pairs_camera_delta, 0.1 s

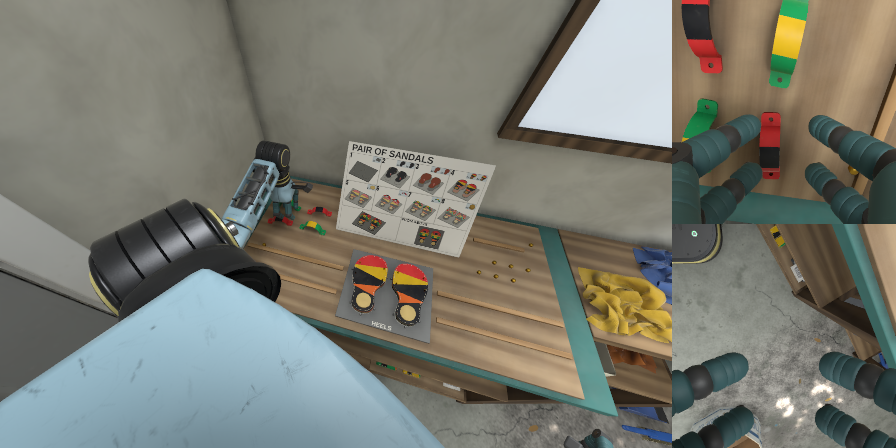R 426 438 426, 13 49 86, 71 -65 27, 38, tips 19 -27 111, 19 27 111, -19 27 111, -19 -26 111. L -156 -45 793, 2 59 81, -13 80 -58, 30, tips 18 23 131, 19 -23 131, -19 -23 131, -19 23 131. Base. Head 46 53. Camera 1564, 0 -60 -80

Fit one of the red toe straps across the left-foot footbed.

R: position x=+0 y=+0 z=+0 thumb thumb_x=+0 thumb_y=+1 thumb_z=+0 index index_x=+0 index_y=+1 index_z=+1 middle middle_x=+0 middle_y=+0 middle_z=+0 ring ring_x=+0 ring_y=+0 ring_z=+0 | L: position x=-44 y=-4 z=+28 rotation rx=-0.8 ry=-3.6 rz=-3.5 grip=+1 thumb thumb_x=+0 thumb_y=+0 thumb_z=+0 index index_x=+0 index_y=+0 index_z=+0 middle middle_x=+0 middle_y=+0 middle_z=+0 ring ring_x=+0 ring_y=+0 ring_z=+0 | base forward=+0 left=+0 turn_left=+0.0
